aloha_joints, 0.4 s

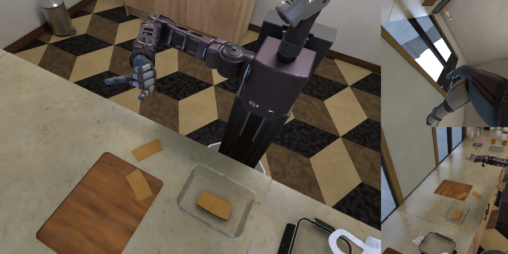R joints 87 97 -64 126 3 1 6, 461 -295 457, 95 -12 30, 9 99 11, 61, tips 13 -11 103, 13 89 104, 5 37 62, -9 33 56, -18 33 50. Torso joints 700. Camera 717 -17 841, -51 -22 -83, -46 88 5
[1.511, 1.700, -1.120, 2.199, 0.051, 0.018, 0.101, 0.75, 0.013, -0.011, 0.103, 0.013, 0.089, 0.104, 0.005, 0.037, 0.062, -0.009, 0.033, 0.056, -0.018, 0.033, 0.050, 0.700]

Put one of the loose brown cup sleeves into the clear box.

[1.494, 1.543, -1.228, 2.102, 0.608, -0.470, 0.793, 0.76, 0.013, -0.010, 0.103, 0.014, 0.089, 0.104, 0.005, 0.037, 0.062, -0.009, 0.033, 0.055, -0.018, 0.033, 0.050, 0.700]
